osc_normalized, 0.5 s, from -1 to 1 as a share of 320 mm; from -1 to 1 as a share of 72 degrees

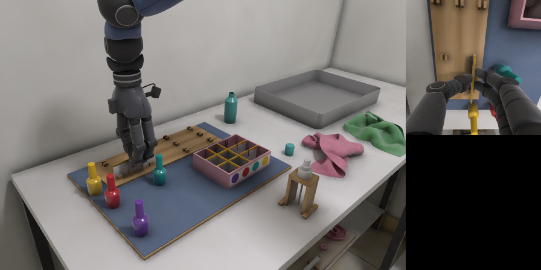R 752 234 60, -5 -1 -100, -93 -37 6, 0, tips 0 -12 177, 15 10 179, -15 10 179. Camera 65 333 486, 82 -32 -48, -35 -93 3

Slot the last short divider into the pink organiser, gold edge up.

[0.001, -0.005, 0.044, 0.001, -0.006, -0.007, 1.00, 0.000, 0.036, -0.017, 0.000, -0.030, -0.012, 0.000, -0.030, -0.011]
